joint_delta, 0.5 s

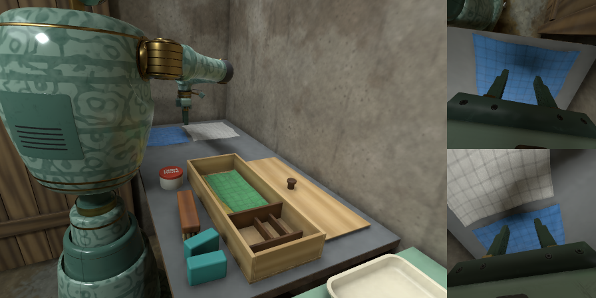R joints 87 30 -95 81 111 -94 -33, 542 -173 882, -1 0 -100, -92 -39 1, 50. L joints 77 13 -84 87 105 -109 42, 469 12 884, 1 -1 -100, 92 40 0, 51. Torso joints 327. Base. Camera -678 -495 1263, 92 9 -39, 11 -99 3

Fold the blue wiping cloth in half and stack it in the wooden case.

R482414513389494499431500 L487543504508484518504500 B500500500
